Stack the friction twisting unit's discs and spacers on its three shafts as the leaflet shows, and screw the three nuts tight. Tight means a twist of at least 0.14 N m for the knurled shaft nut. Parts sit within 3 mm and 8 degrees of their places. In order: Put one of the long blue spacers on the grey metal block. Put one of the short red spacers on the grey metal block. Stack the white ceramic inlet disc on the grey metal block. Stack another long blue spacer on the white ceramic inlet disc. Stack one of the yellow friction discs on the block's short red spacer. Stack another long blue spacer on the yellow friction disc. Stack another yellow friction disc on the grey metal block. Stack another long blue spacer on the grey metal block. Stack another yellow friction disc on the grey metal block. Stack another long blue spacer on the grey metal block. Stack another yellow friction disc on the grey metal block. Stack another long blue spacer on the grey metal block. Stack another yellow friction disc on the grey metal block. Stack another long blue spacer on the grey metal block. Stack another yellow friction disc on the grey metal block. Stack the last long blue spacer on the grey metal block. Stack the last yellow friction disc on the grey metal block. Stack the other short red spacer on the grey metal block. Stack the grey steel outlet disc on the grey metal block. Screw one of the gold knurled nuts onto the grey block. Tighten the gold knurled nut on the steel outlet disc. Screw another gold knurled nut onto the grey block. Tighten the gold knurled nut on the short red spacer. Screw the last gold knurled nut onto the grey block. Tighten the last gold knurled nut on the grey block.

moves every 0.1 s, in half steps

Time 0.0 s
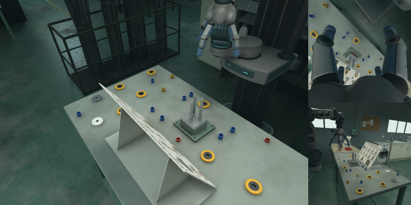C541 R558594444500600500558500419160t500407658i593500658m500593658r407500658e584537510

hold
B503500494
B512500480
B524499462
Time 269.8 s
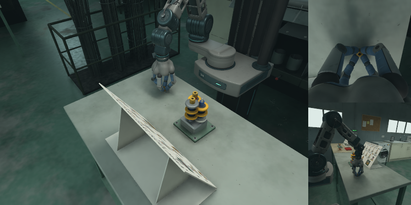C541 R503656463500600500593500463015t500484657i517500656m500517657r483500656e538544507

R503466494
R508450485500498498500
R518434468500488498500
R525424451502476500500
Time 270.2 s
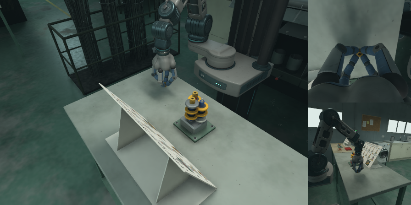C541 R505646460500600500594500466015t500483657i517500656m500517657r483500656e540541509

R533422436502466500500t500509495i487500493m500486493r512500494
R538424429500462500500t500510495i486500493m500485492r513500493
R542430423500458500500i485500492m500484492r514500493
R541434419500458500500t500511494i484500491m500482490r516500491
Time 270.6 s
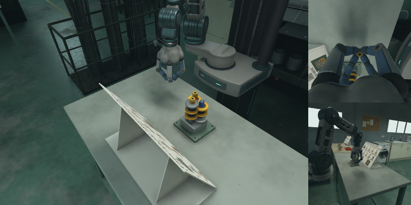C541 R512631448500600500599500488014t500484657i517500656m500517657r483500656e542539507

R543440415500458498500i483500491
R544444412500458498500e490510447
R546450410500458500500t500512494m500481490r517500491
R550456410500458500500i481500490m500480489r518500490
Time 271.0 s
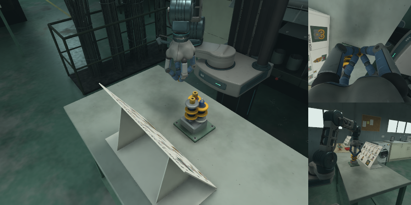C541 R522618428500600500597500523014t500484656i517500656m500517657r483500656e540541497

R550462406500458500500
R550470406500460500500
R550482406500466500500t500510495i485500492m500483491r515500492
R548496410500476500500t500511494i483500490m500481489r516500491
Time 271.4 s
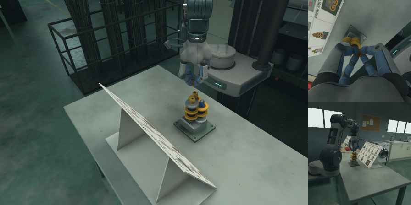C541 R533611408500600500587500549014t500484656i517500656m500517657r483500656e538543480

R536516431500488500500t500512494i482500490m500480489r517500491
R523528457
R510522481r518500490
hold
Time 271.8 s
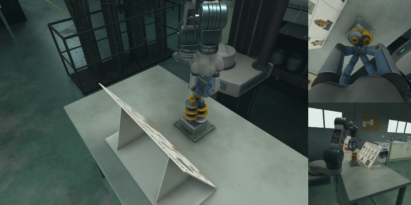C541 R538615398500600501584500554014t500484656i517500656m500517657r483500656e539546469

hold
hold
hold
R498506500
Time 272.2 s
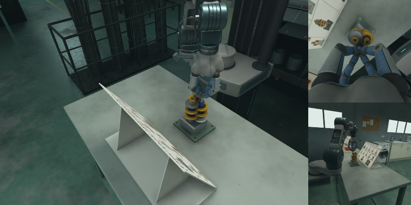C541 R538615398500600500584500554014t500484656i517500656m500517657r483500656e539546469

R498512500
R498516500500498500500
R500516500
R500514500
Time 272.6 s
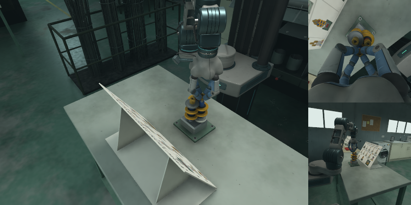C541 R538618397500600500584500554014t500484656i517500656m500517657r483500656e539546469

R500512500e502510502
hold
R500502502t500510495i484500491m500482490r515500492
Rt500512494i482500490m500480489r517500491
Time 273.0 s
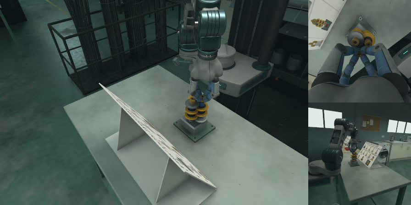C541 R538619397500600500584500554014t500484656i517500656m500517657r483500656e539548469

hold
hold
R498502502500546500500
R498502502500594498500
R498502502500616498500
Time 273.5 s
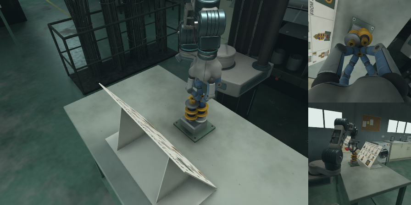C541 R538619397500600500599500515014t500484656i517500656m500517657r483500656e539547469

R498502502500618500500
R498502502502618500500
R498502502502616500500e502508500
R498502502500616500500
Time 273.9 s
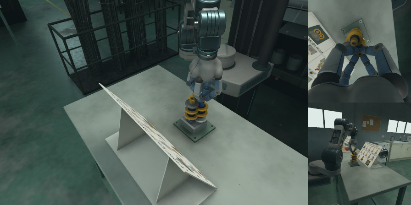C541 R538619397500600500577500437014t500484656i517500656m500517657r483500656e539548470

R498502502500616500500
R498502502500616498500
R498502502500616498500
R500502502500616498500
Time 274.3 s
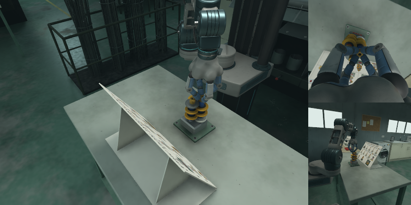C541 R538620398500600499505499400014t500484656i517500656m500517657r483500656e539548470

R500502502502616498500e498504500
R500502502502616498500
R500502502502616500500
R500500502500616500500e504506502
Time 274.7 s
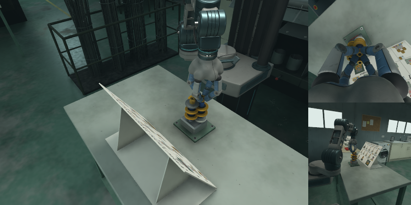C541 R538620397500600500429500430014t500484656i517500656m500517657r483500656e539548470

R500500502500616500500
R500502504500616498500
R500502502500616498500
R500500502500616500500
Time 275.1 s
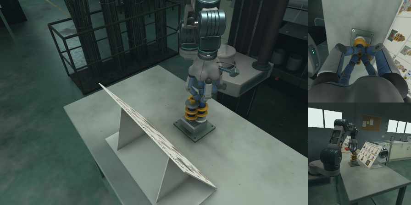C541 R538620397500600500400500506014t500484656i517500656m500517657r484500656e540549470

R500500502500616500500
R500500502500616498500e500508500
R500500502500616498500
R500500502500616500500
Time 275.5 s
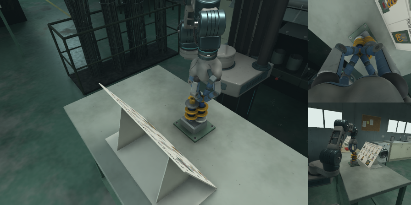C541 R538620397500600499438501578014t500484656i517500656m500517656r484500656e540550470

R500500502502610500500
R500500502500576500500
R500500502500540500500
R500500502500520500500
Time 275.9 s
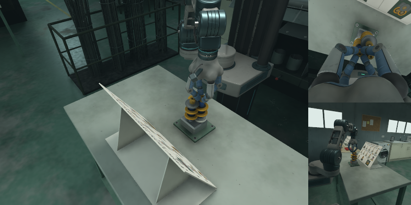C541 R538620397500600500481500598014t500484657i517500656m500517656r484500656e540550470

R500500502500516500500
R498498500500516500500e506524499
R496496498500516500500e516562496
R498500502500516500500
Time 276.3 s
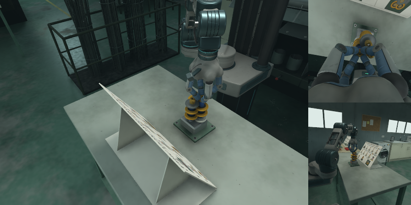C541 R538620397500600500493500600014t500484657i517500656m500517657r483500656e541555469

R500500502500516500500t500511495i483501491m500481490r517501491e524570497
R500500502500516500500
R500500502498516500500
R500502502500514500500t500511494i483501491m500483490r515501492
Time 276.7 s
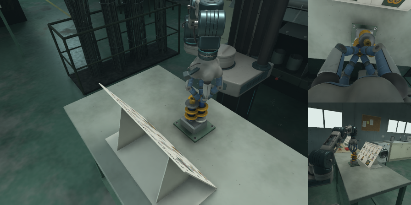C541 R538620397500600500503500600014t500484657i517500656m500517657r483500656e544563469

R500500502500516500500i485501491
R500500502500516500500t500510495i485501492m500484491r514501493
R498500502500514500500i485501492
R498500502500508500500t500511495i483501491m500482490r515501492
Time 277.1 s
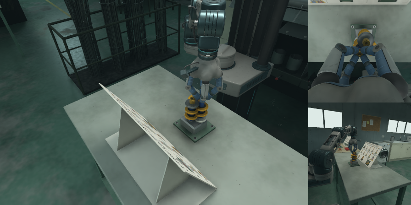C541 R538620397500600499515501599014t500484657i517500656m500517656r483500656e545564469

Rr516501491
hold
hold
R498496502t500508496i489500494m500488493r511500494
R500492502500494500500t500502499i497500498m500496498r503500498
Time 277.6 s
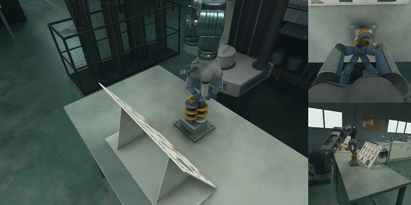C541 R538620397500600500515500599015t500483657i517500656m500517657r483500656e545564469

R498486502500454500500t500499500i501500500m500501500r499500500e500490498
R498482502500412500500t500498500i502500500m500502500r498500500e500484496
R500486502500390500500
R500496500500386502500t500498500
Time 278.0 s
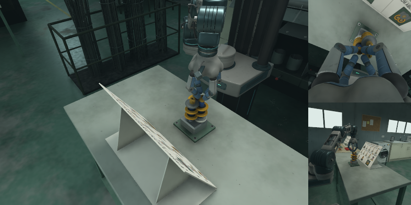C541 R538617398500600500455500589019t500481657i519500656m500519657r481500656e545562468

R498500500500390502500t500498500i502500500m500502500r499500500e477472509
R500498500500394500500i502500501m500502501r498500501e476464505
R500498500500394500500t500499500e484462504
R502498500500390500500
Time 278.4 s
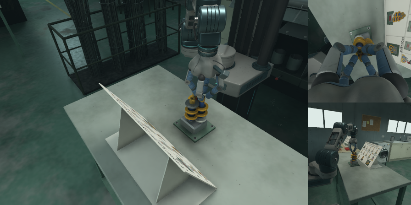C541 R538617398500600500409500541022t500479657i521500657m500521657r480500657e541555470

R500500500500386500500
R500500500500386500500
R500500500500386500500t500499500r499500500
R500500500500386500500e500504500
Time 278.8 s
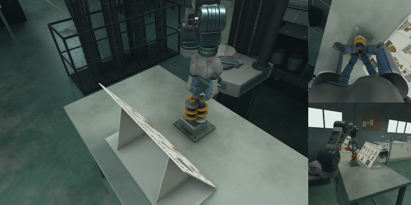C541 R538617398500600500413500451023t500479657i521500657m500521658r479500657e540552470

R500500500500386500500
R500500500500388500500
R500500500500388500500
R500500500500386502500
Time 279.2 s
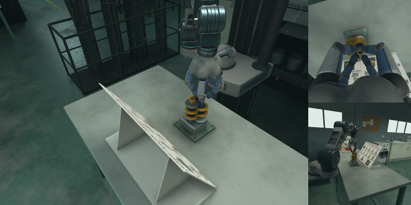C541 R538617398501600500477500403024t500478657i521500657m500521658r478500657e540553470

R500498500500386502500
R500500500500386500500
R500502500500386500500e500502500
R500500500500386500500
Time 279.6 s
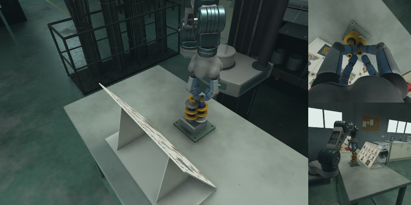C541 R538617398501600500556500417024t500478657i521500657m500521658r478500657e540552470

R502498502500386502500
R500500500500386502500
R500500500500386500500e500502500
R500500500500386500500
